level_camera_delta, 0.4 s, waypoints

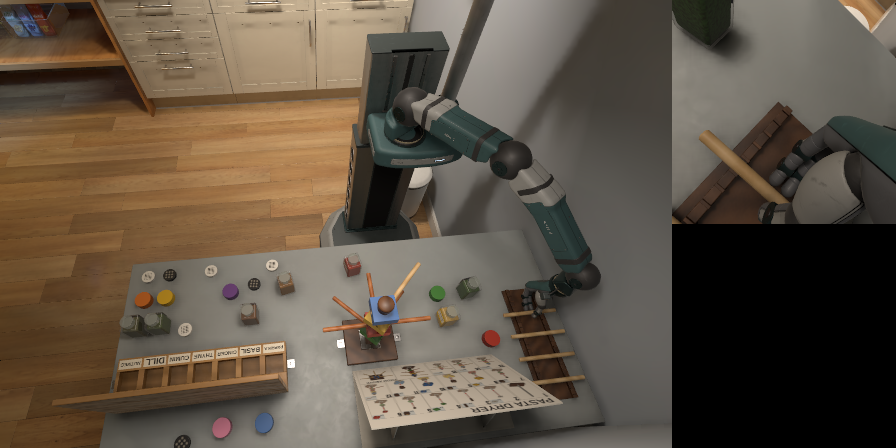R 646 1088 343, 3 84 -54, -13 54 83, 17, tips 15 30 124, 21 63 126, 4 62 125. Base. Camera 1115, 3 86 51, 100 -3 0

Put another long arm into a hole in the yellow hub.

R500502499500500500490t500504500i500493500m500495501 B500500500
